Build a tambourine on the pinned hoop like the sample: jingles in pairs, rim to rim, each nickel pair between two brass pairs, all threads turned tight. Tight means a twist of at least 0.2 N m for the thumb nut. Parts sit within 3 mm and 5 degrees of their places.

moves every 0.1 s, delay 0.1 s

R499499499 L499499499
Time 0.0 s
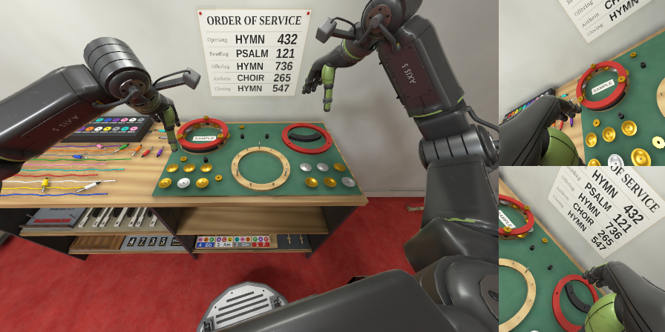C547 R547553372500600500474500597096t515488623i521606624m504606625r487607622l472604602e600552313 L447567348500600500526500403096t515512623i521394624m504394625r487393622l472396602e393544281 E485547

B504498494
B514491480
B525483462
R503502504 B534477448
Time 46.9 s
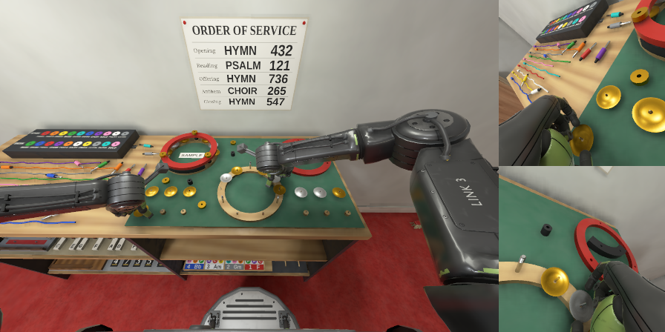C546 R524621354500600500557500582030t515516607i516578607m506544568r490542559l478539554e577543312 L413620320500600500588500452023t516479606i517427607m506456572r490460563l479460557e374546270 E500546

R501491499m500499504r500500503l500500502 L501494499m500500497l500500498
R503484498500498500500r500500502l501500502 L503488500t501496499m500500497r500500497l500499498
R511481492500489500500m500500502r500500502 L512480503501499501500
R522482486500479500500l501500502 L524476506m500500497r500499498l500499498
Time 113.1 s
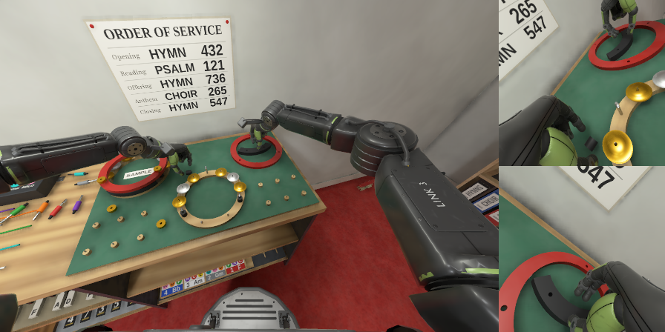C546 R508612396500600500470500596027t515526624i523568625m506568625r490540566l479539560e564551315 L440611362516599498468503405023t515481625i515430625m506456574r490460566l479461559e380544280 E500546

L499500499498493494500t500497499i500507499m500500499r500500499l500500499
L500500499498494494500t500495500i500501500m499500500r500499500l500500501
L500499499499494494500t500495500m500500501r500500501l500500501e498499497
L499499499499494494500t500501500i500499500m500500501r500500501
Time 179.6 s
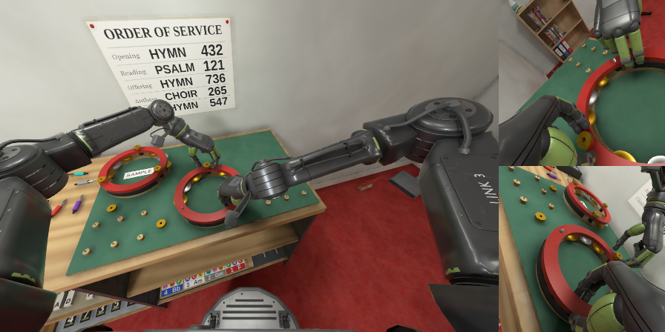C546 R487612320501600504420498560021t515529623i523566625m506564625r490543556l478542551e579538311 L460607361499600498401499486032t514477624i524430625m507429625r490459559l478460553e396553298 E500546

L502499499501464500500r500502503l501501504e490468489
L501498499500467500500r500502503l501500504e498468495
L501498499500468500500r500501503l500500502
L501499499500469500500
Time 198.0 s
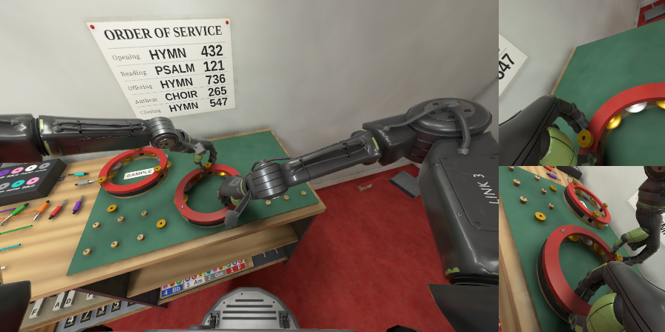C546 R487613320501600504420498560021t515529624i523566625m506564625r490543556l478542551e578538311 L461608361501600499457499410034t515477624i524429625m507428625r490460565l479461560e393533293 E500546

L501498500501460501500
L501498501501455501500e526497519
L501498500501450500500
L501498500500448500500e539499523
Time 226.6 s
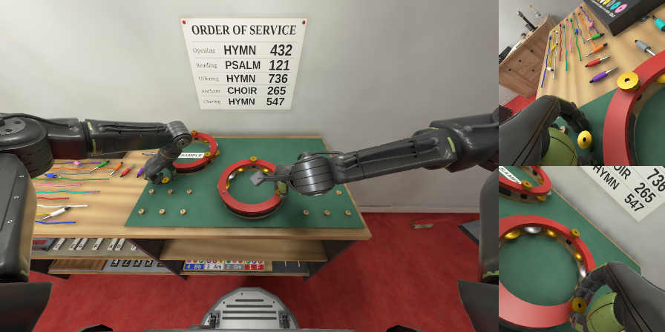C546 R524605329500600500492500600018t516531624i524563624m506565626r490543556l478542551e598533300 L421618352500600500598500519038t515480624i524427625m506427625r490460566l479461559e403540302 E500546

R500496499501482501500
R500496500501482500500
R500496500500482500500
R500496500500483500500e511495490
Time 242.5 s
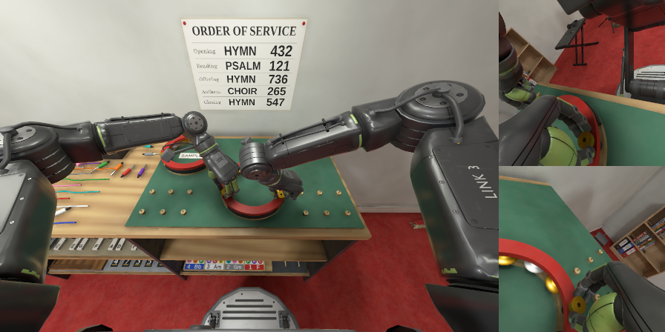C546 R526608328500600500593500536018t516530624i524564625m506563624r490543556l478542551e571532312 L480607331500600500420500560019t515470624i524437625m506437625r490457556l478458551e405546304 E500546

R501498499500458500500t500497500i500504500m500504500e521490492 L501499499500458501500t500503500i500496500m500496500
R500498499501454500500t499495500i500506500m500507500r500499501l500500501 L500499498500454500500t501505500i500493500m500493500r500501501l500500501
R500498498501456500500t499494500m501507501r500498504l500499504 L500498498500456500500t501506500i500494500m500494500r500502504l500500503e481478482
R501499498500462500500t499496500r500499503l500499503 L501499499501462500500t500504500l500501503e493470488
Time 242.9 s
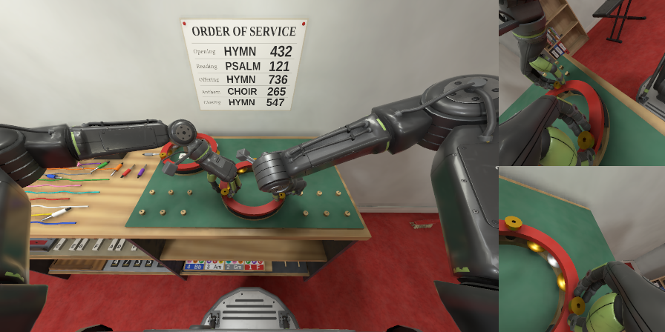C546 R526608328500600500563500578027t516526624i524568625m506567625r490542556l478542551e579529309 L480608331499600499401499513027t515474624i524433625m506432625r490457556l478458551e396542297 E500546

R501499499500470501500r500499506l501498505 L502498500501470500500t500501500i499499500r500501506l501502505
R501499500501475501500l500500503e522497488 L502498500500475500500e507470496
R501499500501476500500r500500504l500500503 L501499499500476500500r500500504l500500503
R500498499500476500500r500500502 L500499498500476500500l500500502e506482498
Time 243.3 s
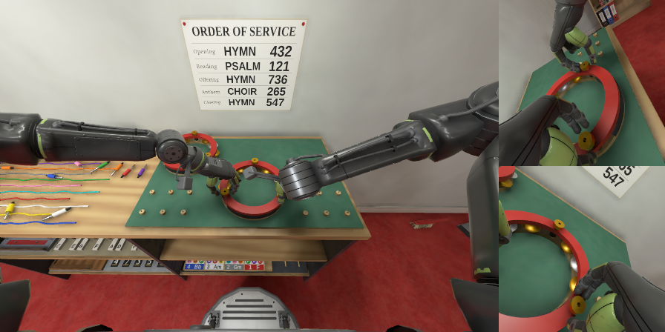C546 R525608328500600499523501597034t515522624i524571625m506571626r490541562l478540556e590527303 L480608331499600499405499469034t515478624i524429625m506429625r490459562l478460556e395529294 E500546

R500499498500476500500r500500502 L500499498500475500500r500500502e496504499
R500499499501476501500r500500502l501500501 L500499500500474500500r500500502e493520502
R500499500501475501500 L500499501500474500500l501500501e493526504
R500499500500472500500 L500499501500471500500e497530507
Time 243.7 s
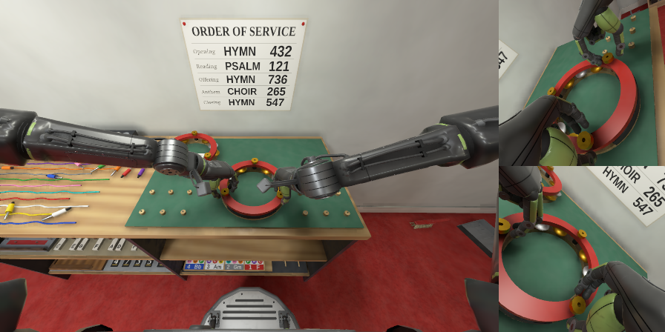C546 R525608328500600499481501598034t515522624i524571625m507572626r490540565l478540558e600527297 L480608331500600498425499433034t515477624i524429625m506429625r490459565l478460559e395528293 E500546

R500499499500466500500l500499501 L499499500501465500500e506527511
R500498498500461500500 L499499500501461500500
R500498499501467501500e500482491 L501498499501467500500
R500498500501477501500e489475497 L501499499500476501500
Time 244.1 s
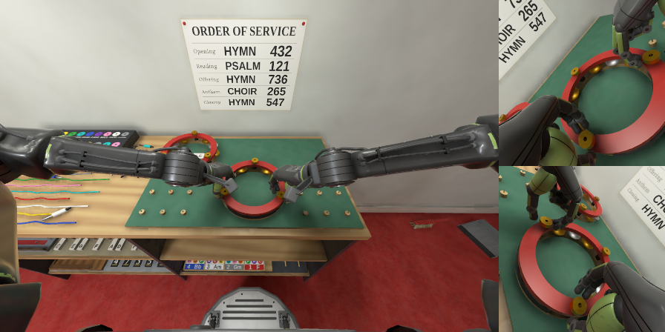C546 R525609328501600498436502576034t515522624i524571625m507572626r490541566l478539559e606524291 L480607331501600499468500405034t515477624i524429625m506429625r490459566l479460559e397539298 E500546

R500499500501482500500 L500499499500481501500
R499499500501483500500e489485501 L499500499500483500500
R499498500501483500500e502504501 L499500499500483500500
R500499501501481500500 L500499499500482501500
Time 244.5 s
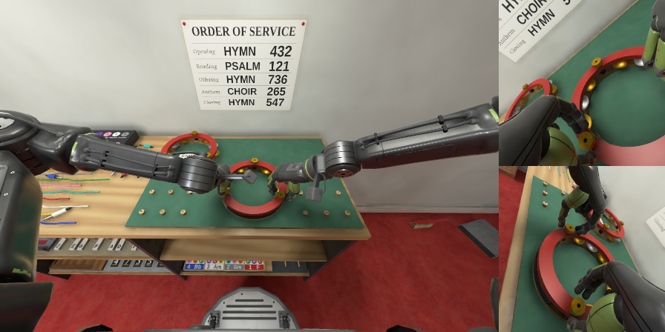C546 R525609328501600499415501553034t515522624i524571625m507572626r490541566l478539559e602515290 L480607331502600500499500400034t515477624i524429625m506429625r490459566l479460559e404539303 E500546

R501500500500476500500e525548501 L501499499500477501500
R501499499500472500500e520554503 L501499499500472500500e527496512
R501499498501470500500e509548506 L500499499500470500500
R500499499501463500500 L499498499500464500500e531499511
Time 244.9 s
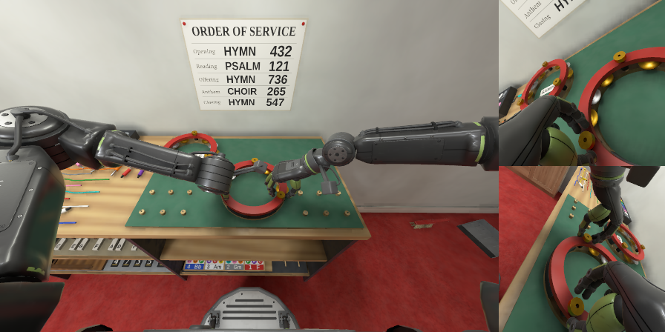C546 R525608329501600499402501520034t515522624i524571625m507572626r490541566l478539559e609532291 L480608331502600500534499406034t515477624i524429625m506429625r490459566l479460559e414539308 E500546

R500499499501455499500 L499499499500457500500e539488510
R498499499501450500500 L500499499500466501500e533483506
R499500499501450500500
R499500499501464500500 L498499499500497500500
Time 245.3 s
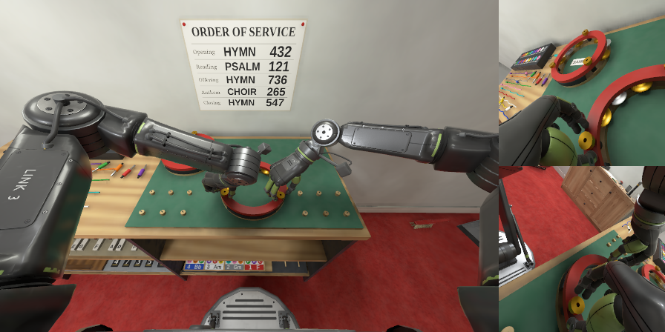C546 R525609328500600500410500457034t515522624i524571625m507572626r490541566l478539559e603544298 L480608331501600500578499438034t515477624i524429625m506429625r490459566l479460559e428535312 E500546

R498498498500485499500
R499498498500497499500
hold
hold
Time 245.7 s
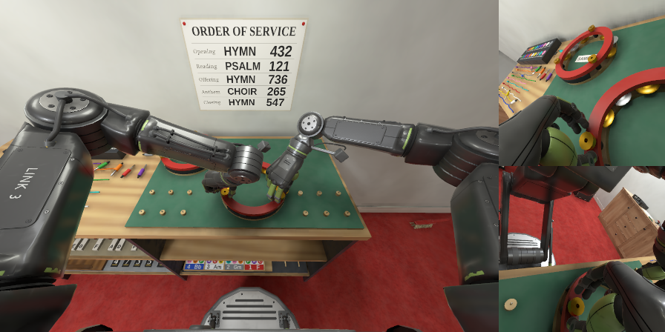C546 R525608328500600500428500430034t515522624i524571625m507572626r490541566l478539559e597546303 L480608331501600500580499440034t515477624i524429625m506429625r490459566l479460559e428534312 E500546

hold
R500500500
hold
L500499499
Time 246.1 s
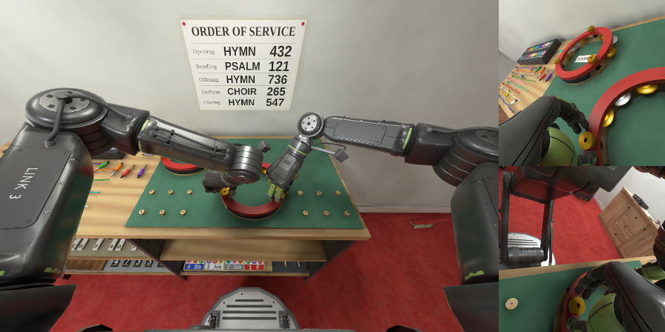C546 R525609328500600500428500430034t515522624i524571625m507572626r490541566l478539559e597546303 L480608331501600500580499440034t515477624i524429625m506429625r490459566l479460559e428535312 E500546

hold
hold
R500500499500501500500t500503500i499497500m500497500 L501500499500501500500t500498500i500502500m501502500
R500500499500502500500t500512500i499488500m500487500 L502500498500503501500t500489500i500512500m501512500
R499500499500506500500t500512500i500488500 L501500498500506501500i500512500m500512500
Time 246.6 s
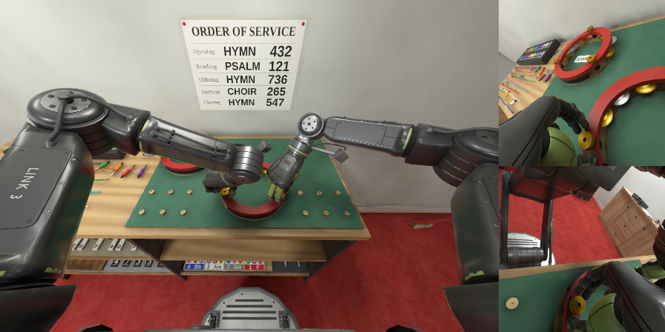C546 R526609328500600500428500431030t515524624i524569626m507570626r490541566l478539559e597546303 L481608331501600500579500439031t516476624i524430625m506430625r490459566l479460559e429535312 E500546

R499499499500513500500t500501499i500499499m500499499 L500499499500512500500t499491500i500506500m500501500
R500499499500528500500t500505498i499501499m499501498r500500499l501500499 L500500499500528499500t500498499i499500499m500501498e482493494
R500499499500542500500t501511496i499499498m499498497r500500497l501500497 L500500499500542499500t500493497i499502498m500504497r500500497l500500498
R500498499500546501500t501512497i499495499m500495498e526487476 L499499499500546500500t500488496i499505498m499508497e463492486
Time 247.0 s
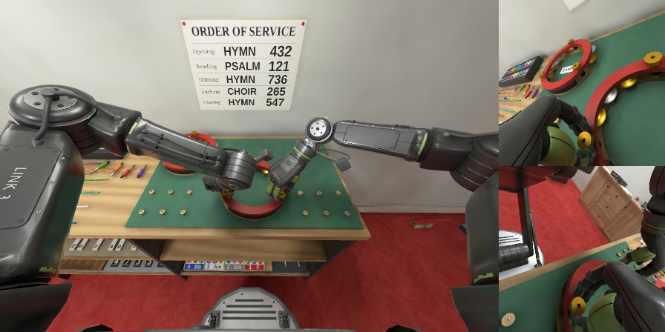C546 R526609328501600500409501458021t515529624i524565625m506565625r490540565l479539559e602546299 L481608331501600500556500417020t516471625i523437626m507435625r490459566l479460559e425533310 E500546

R499498498500545501500t503510497i499494498r500500497l501500497 L498499499500546500500r500500497l501500497
R498498498500539501500t503511497i499492498m500494498r500500497e510477485 L498499499500539499500t499488497i499506499m500508498r500500497e464497483
R498498499500531501500i499491498l500500498 L498499499500531499500m500507498l501499498
R499498499499527500500t503509498i499493499r500500497l500500498e496473496 L499499500500527499500r500500497l500500498
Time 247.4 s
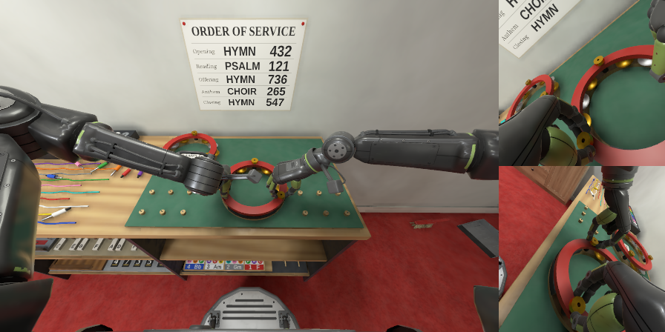C546 R526609328500600500402500519018t514531623i524565625m506564625r490540561l479539555e611538291 L481608331500600500497500400018t517470624i523438625m506436625r490459562l479460556e409531304 E500546

R499499499499525500500t503507498i499495498m500497499l500501498e495479498 L499499500500526500500t498487496i500505498l500500498
R499499498499525500500i499494498r500501497l500501498e500496498 L499499500500526500500r500499497l500500498
R499499498499527500500l500501498e506514499 L499499500500526499500
R499499499500528500500t503510498r500501498e507524501 L500499500500526499500r500499497l500499498
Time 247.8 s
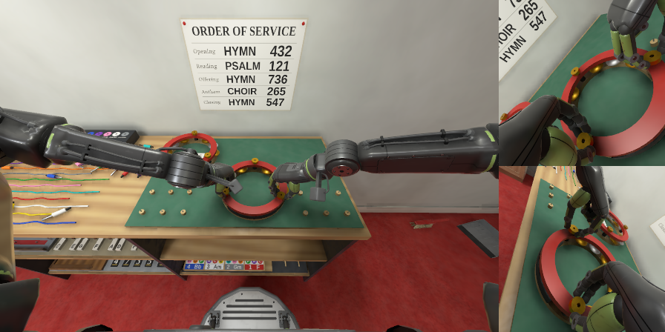C546 R526609328500600499416501555019t515530624i524564625m506563624r490541558l479540553e611530289 L481608331500600499458499409018t516470624i524439625m506437625r490459559l479460553e401530298 E500546

R500499499500527500500t503512497i499493498m500496498l500501499e503527503 L500500500500526499500
R500499500500525500500t503513497r499501499e500525505 L500499499500525500500e500486494
R500499500500523500500m500495499l500501499 L500499499500523500500i499503499r499499499l500499499e505479496
R500499500500522500500r500501499 L500500500500522499500t499487496m500506498
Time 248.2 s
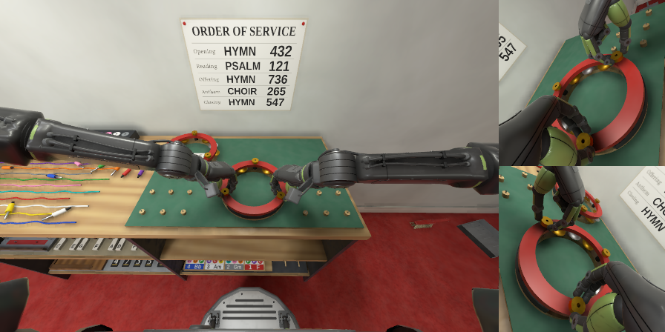C546 R526609328500600500444500583018t515530624i524564625m506563624r490542557l478541551e612541290 L481608331499600499427499432018t516470624i524439625m506437625r490458557l478459552e397527294 E500546

R500499500500522500500t504513496i498493498r500501499 L500499500500521499500t498491497i500501500m500504498r500499499e504491499
R500499500500523500500 L501499500500521500500t498489497i500502500m500505499e497511502
R500500500499523500500 L501500500500523500500t499487496m500506498e488532503
R499500500499524499500 L500500499499524500500t499488497m500505499e486540503
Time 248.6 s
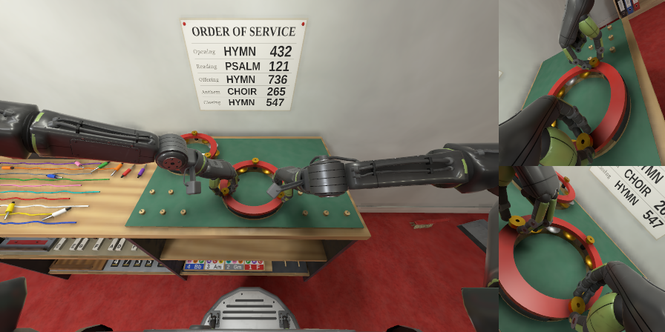C546 R526609329499600500475500597018t515530624i524564625m507562625r490543556l478542551e608543295 L481608331500600500409500459018t515471624i524440625m506437625r490457556l478458551e397524294 E500546

R499500499499524499500 L500499499500524500500t499486496m500505498e490540503
R500500500499529500500 L501500499500530500500t499485496e498543507
R500500500499540500500e464501524 L501500499499540500500
R500501500499548499500 L500500499499547500500t498486496
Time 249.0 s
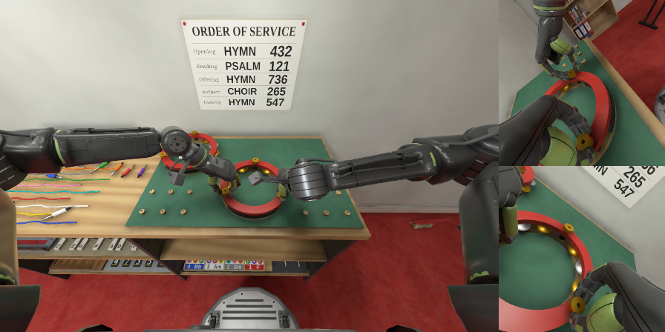C546 R526609329499600500517500599018t515530624i523564625m507562625r490543556l478542551e599544302 L481608331499600500400499500018t515471624i524440625m506437625r490457556l478458551e393542296 E500546

R500501500499550499500e454491522 L501500499499550499500
R500501499498550500500e452474516 L502500498499551499500
R500501499499551499500e453464510 L502499498500551500500
R500501499499541499500e463471505 L503499498499541500500
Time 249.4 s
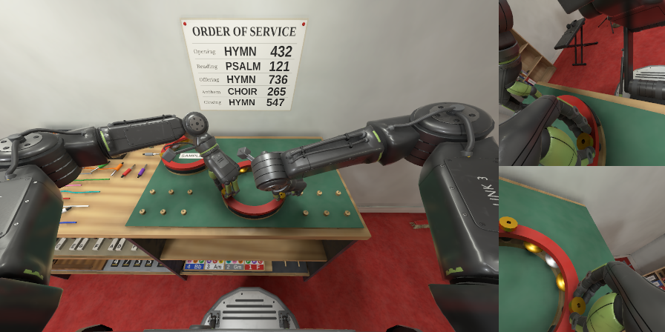C546 R526609329499600500574500568018t515529624i523564625m506562625r490543556l478542551e580539311 L481608331500600500421500561018t516471624i524439625m506437625r490457556l478458551e405550304 E500546

R500500499499522500500 L503499498499522501500
hold
hold
R500499499499498500500t504510498i499495499m499496498 L503498497500498500500t498489497m500504499
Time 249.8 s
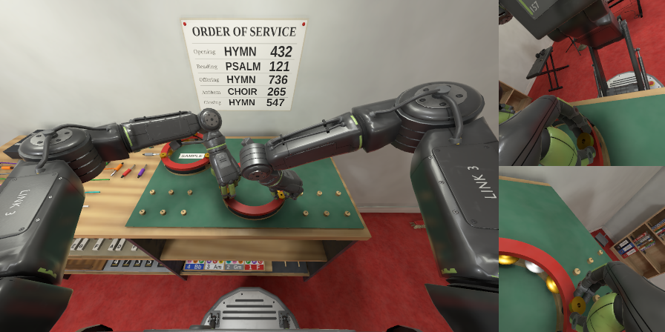C546 R526609328500600500593500535018t515530624i523564625m507563625r490543556l478542551e571532312 L481608331500600500449500586018t516471624i524439625m506437625r490457556l478458551e414550309 E500546

R501498499499492501500t501504499i500498499m500498499 L503497498500493500500t499496499i500501500m500502500
R501498499500475501500t500499500i500501500m500501500e511492495 L503497498500476500500t500501500i500499500m500499500
R500498499500458501500t499497500i500502500m501503500 L502498498500459501500t500503500i500497500m500497499
R499498498500451500500t499495500i500504500m500505500e528489488 L500498497500451501500t500504500i500495500m500495500
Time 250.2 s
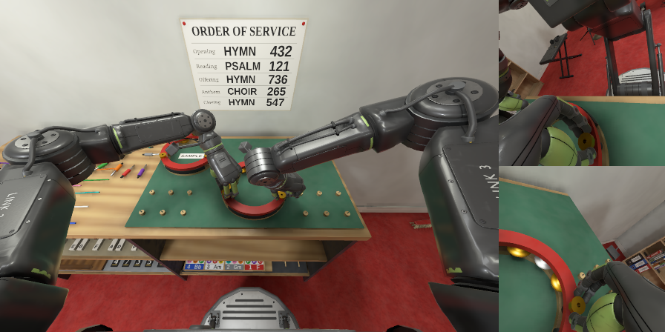C546 R526609328500600500581500559021t515529624i524566625m506564625r490543556l478542551e573530310 L481608331500600500428500570021t516473624i524438625m506436626r490457556l478458551e409550306 E500546

R500499498500450500500t500494500i500505500m500507500r500498503l500499501 L500498498500450500500t500506500i500491500m500493500r500502503l500501501
R500499499501453500500m500506500r500498506l501498505e537494482 L500498499501453500500m500495500r500502506l501502505
R501499499501457500500i500502500m500503500r500499505l500498504 L501499499501456500500t499501500r500501505l500502504e481477483
R501498499500462500500r500500503l501498504 L501499499500461500500r500500503l501502504
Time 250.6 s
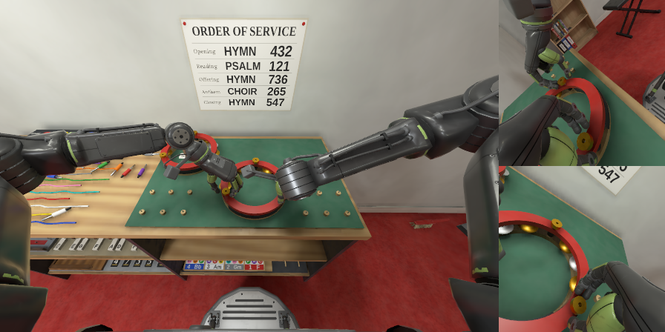C546 R526608329501600500520500598033t515523624i524571625m506572625r490541560l478540554e588526305 L481607331499600500400499504035t516479624i524429625m506429625r490459560l478460554e395547297 E500546

R501499499500467501500m500499500r500500502l501499504 L501499500500467500500r500500502l501501504e495475492
R501499500501470501500r500500502 L501499500500470500500r500500502l501500504
R501499500501471500500r500500502l500500503 L501499499500471500500r500500502e500490498
R500499499500470500500r500500502 L500499498500469500500r500500502
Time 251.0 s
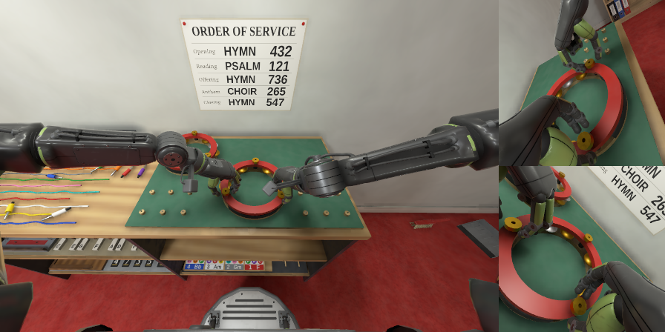C546 R526608328501600500470501595034t515523624i524571625m506571625r490541563l479539558e601527296 L481607331499600500410499456034t515478624i524429625m506429625r490459563l479461559e392536293 E500546

R499499499500469500500r500500502e513491486 L499499499500467500500r500500502
R500499499500469501500 L500499500501468500500
R500498500501475501500 L501498501501475500500r500500501
R500498500501482501500e494484497 L501498501501481500500
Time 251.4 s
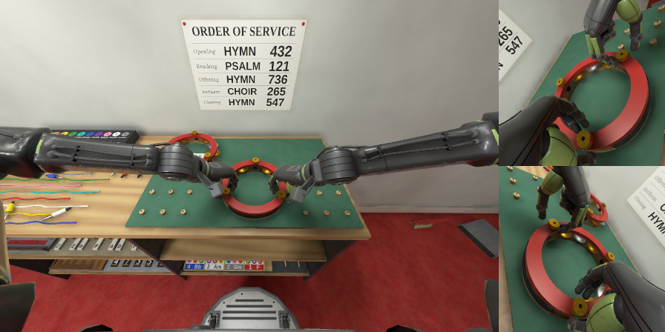C546 R526609329501600499431501572034t515523624i524571625m506571625r490541565l478539560e606523291 L481608331500600499440499420034t515478624i524429625m506429625r490459565l479461559e393537294 E500546

R499499499500484500500 L500499500501484500500
R499499498500485500500e481475501 L499499499500485500500
R500499500501486500500e485484502 L499499499500485500500
R500498501501486500500 L500499498500485500500
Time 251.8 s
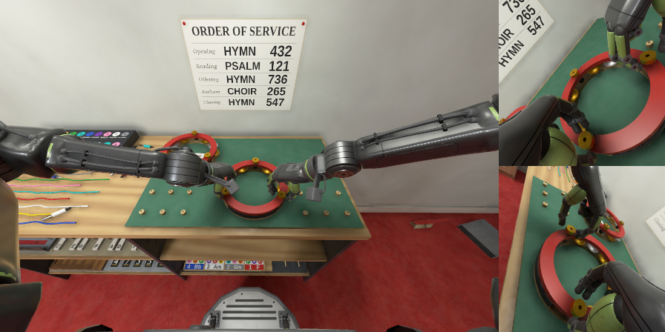C546 R526608328501600499416501554034t515523624i524571625m506571625r490541565l479539560e601515290 L481607331500600500461500408034t515478624i524429625m506429625r490459566l479461559e396538297 E500546

R500499500501483500500e521531501 L501499499500483500500
R501500499501477499500e530553501 L501499499500478500500
R502500499501473499500e523555502 L501499499500474501500
R501499499500471500500e513548504 L500500499500471501500
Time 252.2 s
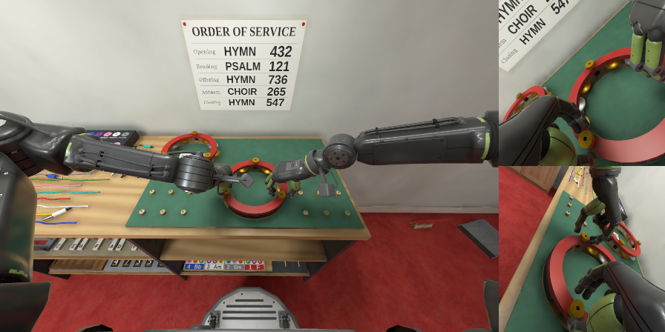C546 R525609329501600500403501526034t515523624i524571625m506571625r490541565l479539560e607526290 L481607331501600500490500400034t515478624i524429625m506429625r490459566l479461559e402538301 E500546

R500499499500463500500 L499499499500464500500
R500499500501455500500 L499499500500455500500
R499499500501451500500 L500499499500451501500e545499517
R499499499501450500500 L500499499500452501500e547479511
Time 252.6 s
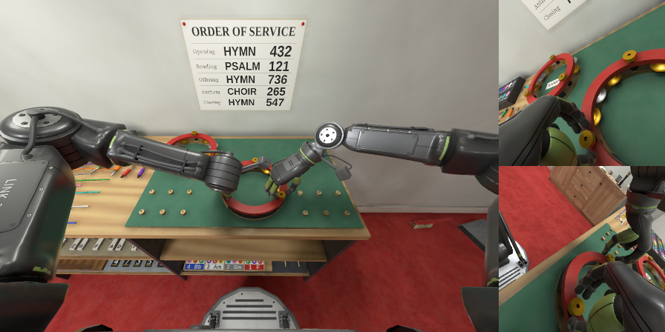C546 R526609329501600500406501467034t515523624i524571625m506571625r490541565l479539560e607543295 L481608331501600499548499413034t515478624i524429625m506429625r490459566l479461559e416541309 E500546

R499499498501466500500 L500498499501467501500e533476504
R499499498500487500500 L499498499501486500500
hold
hold
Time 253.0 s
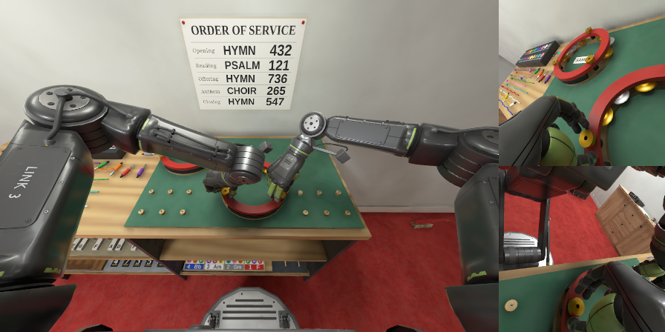C546 R525608328499600500426500433034t515523624i524571625m506571625r490541565l479539560e598545302 L481607330500600500579500438034t515478624i524429625m506429625r490459566l479461559e429534311 E500546

R501501500501501499500t500502500i500497500m500497500 L500500501500501500500t500496500i500503500m500503500
R502502500501502498500t500510500i500488500m500489500 L501501502499503501500t500488500i500512500m500512500
R501500500500506499500m500489500 L501501500499507501500t500488500
R500499500500513500500t500509501i500495500m500495500 L501500499500513500500t500498500i499501500m500501500
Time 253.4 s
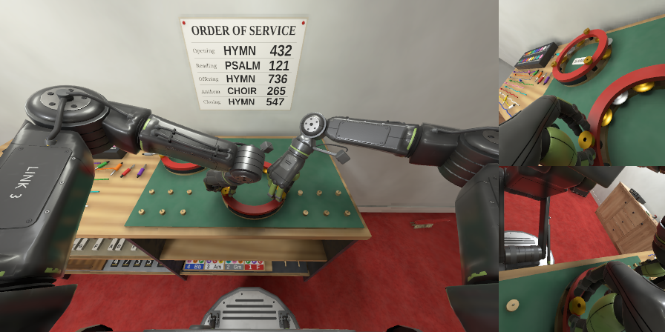C546 R526608328501600501424501435022t515528624i524565626m506565626r490541565l479539560e598545302 L481607331499600500576500436021t515471625i524436626m506435626r490459566l479461559e429534312 E500546

R500499499500528500500t500500499i499499499m500500499 L500500499500527499500t500495498i499499499m500500498r500500499l500500499
R500499499500541500500t501506498i499496498m500497498r500500498l500501498e525491479 L500500499500542499500t501490496i499502498m500504497r500500497l500500497e469492490
R500499499500546500500t502511496i498493497m499494497r500500497l501500497 L500499499500546499500t501488496i499505498m500506497
R500499500500545501500r500500497l501501497e518481480 L499499499500545500500t499488497i499506499m500507498r500500497l501500497e461495484
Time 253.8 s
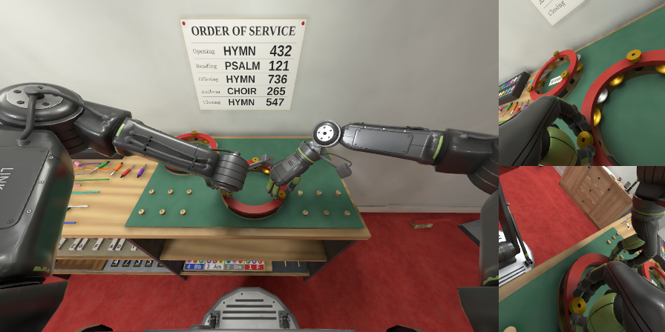C546 R526609329502600500403502477020t514529624i524564625m507565625r490541564l478539558e606544296 L481608331500600500538500408019t517469624i523436625m506435625r490459563l479461557e421532309 E500546

R499498499500538501500t503513497i499491498m500492498r500500497l501501497e509475486 L498499499500539500500r500500497
R499498499500531501500t503510497i499492498m500494498r500500497 L499499499500531499500l501499498
R499499499499527500500t503509498i499493499r500500497l500500498 L499499500500527499500t498488496r500500497l500500498
R499499498499526500500t502508498i499494499m500496499r500501497l500500498 L499499500500526499500l500500498
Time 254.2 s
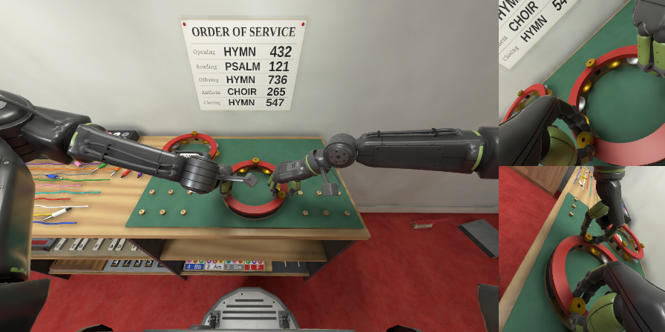C546 R526610329501600500405501531019t515529624i524563625m506563625r490541560l479540555e611535290 L482608331500600500484500401018t516469624i523437625m506435625r491460560l479460555e407531303 E500546

R499499497499527500500m500496499l500500498e501498498 L499499500500527499500t498489497i500503499r499499497l500500498e481497486
R499499497499527500500t502510497i499494498r500501498l500501498e508517498 L499499500500527500500t498488497i500504499l500499498
R500499499499528500500t503511497i499494498m500495498r500501498l500501498e507526501 L500499499500527500500t498488496
R501499500500527500500t504514496i498492497m500494497e502527504 L500500499500526499500t498490497i500503499m500505498r500499499l500499499
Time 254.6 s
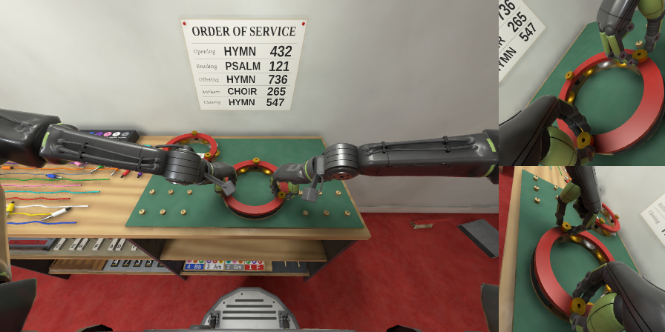C546 R526609328501600499425502566019t514529624i524563626m506563625r490542557l478541552e612533289 L481608331499600500446499416018t516470624i524438625m506435625r490459557l479460552e399530297 E500546

R501499500500525500500r499501499l500501499e500524505 L500500499500524499500t499491497i500501499l500499499e499487494
R500499500500523500500t503509498i499494499m500496499 L500499499500523500500m500504499r500499499
R500499499500522500500t502509498 L500499499500523500500t499491498r500499499
R500499499500522500500 L501499500500522500500e501496500
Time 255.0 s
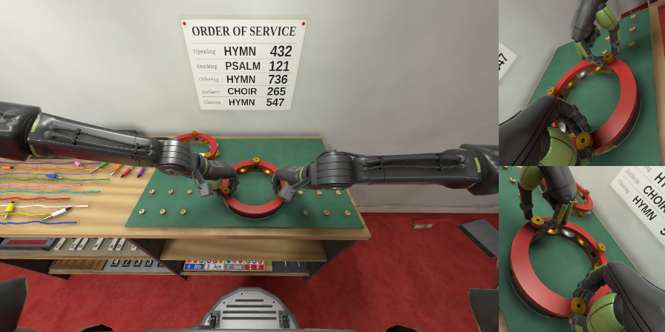C546 R526609329500600499454501589019t515529624i524563626m506563625r490543556l478542551e612543291 L481608331500600500419499441019t515470624i524438624m506435625r490458556l478459551e398524294 E500546

R500500499499523500500i499494498 L501500500500523500500t500490498i499502500e492518502
R500500499499524500500 L501500500500524500500t500487496m500505498e486537503
R500500499500524499500 L500500499500525500500t500486496i499503500e487542503
R500500499500525499500t503513497i499494498m500495498 L500500498500526499500e493541504
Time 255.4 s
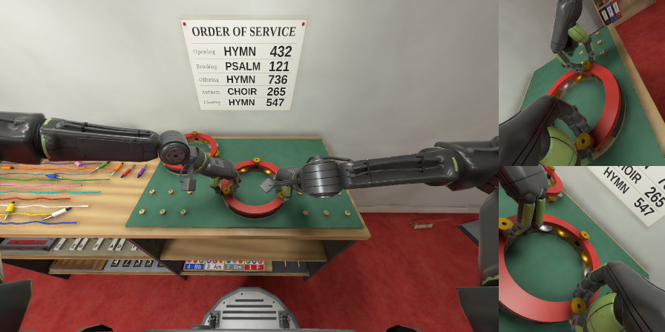C546 R526609329500600499488501599019t515528624i524563626m506563625r490543556l478542551e606544297 L481608332499600500404500472018t515470624i523438625m506436625r490457556l478458551e396531295 E500546

R500500499499533500500t503514496i498493498e471500521 L500500498500533500500i500503499e502542508
R500501499498543500500e460500525 L500500499500544500500
R500501500499548500500e456498524 L501500499499550500500
R500501499499550500500e454483519 L501500498499551500500
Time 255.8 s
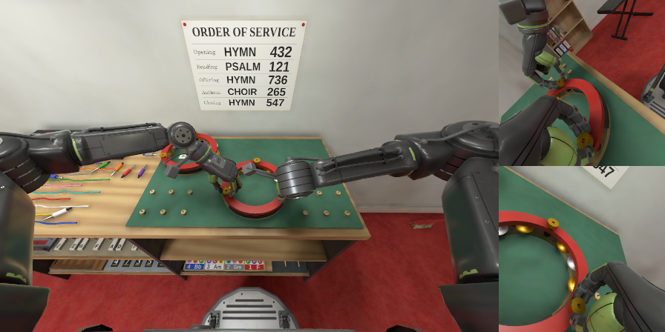C546 R526610329499600499542501591019t514529624i524563626m507563625r490543556l478542551e593545306 L481609332500600501404500527018t516470624i524438625m506436625r490457556l478458551e396547298 E500546

R500501499499550500500e454469513 L502500498500551500500
R500501499499549500500e457469508 L502499498500549500500
R500501499499534500500 L502499497499533500500
L503499497499514501500t497487496
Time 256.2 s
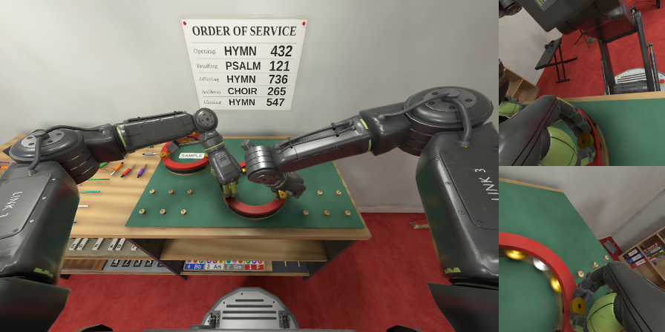C546 R526609329499600501591500541019t514529624i523563626m507563625r490543556l478542551e575534311 L481608332501600501445500583018t516470624i524438625m506436625r490457556l478458551e412551307 E500546

hold
hold
hold
hold
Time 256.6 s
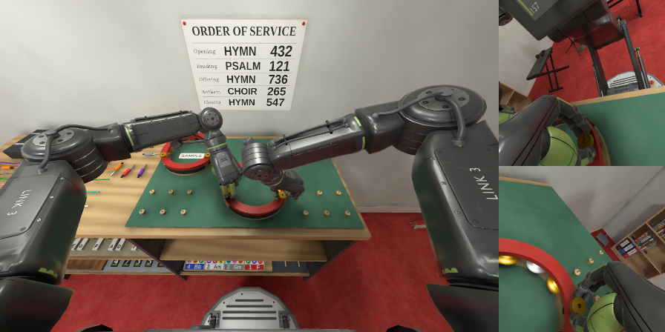C546 R526609329500600501593500536019t514529624i523563626m507563625r490543556l478542551e572533312 L481608332501600500450500586018t516470624i524438625m506436625r490457556l478458551e414551309 E500546

R500499499499498500500t504511497i499493498 L502498498500498501500t497488496i499502499m500504499
R500498499499493500500t502505499i500497499m500498499e501493498 L502497498500493501500t499495499i500501500m500502500
R499498499499476501500t500499500i500501500m500501500 L502497498500476501500t500501500i500499500m500499500
R499498499500458501500t499497500i500502500m500503500 L501497498500458501500t500503500i500498500m500498499
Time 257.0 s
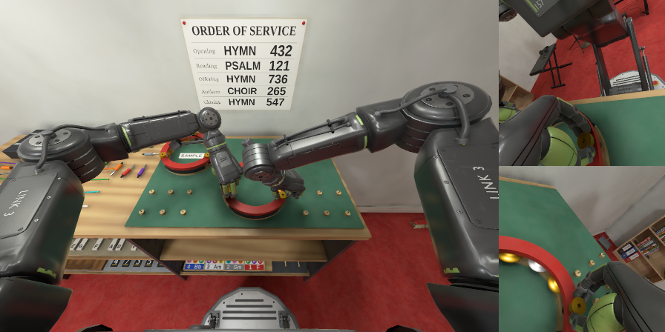C546 R526608328500600500590500544020t515529624i524564626m507564625r490543556l478542551e572532311 L482607331500600500442500581020t516471624i524438625m507435625r490457556l478458551e413550308 E500546

R499499499500451500500t499495500i499504500m500504500e529491489 L500498498500451501500t500504500i500496500m500496499e462494478
R500499498500451500500t500493500i500508499m500507499r500499502l501498502 L499499498501450500500t500506500i500493500m500494500r500500503l500500502
R500499498500454500500t501496500i500506499r500498506l501498503e537494482 L500499499501453500500m500496501r500501504l500501503e470486480
R501499499501458501500i500503500m500503500r500500505l501498506 L501499499500457500500t500502500r500502507l501502506e482477484
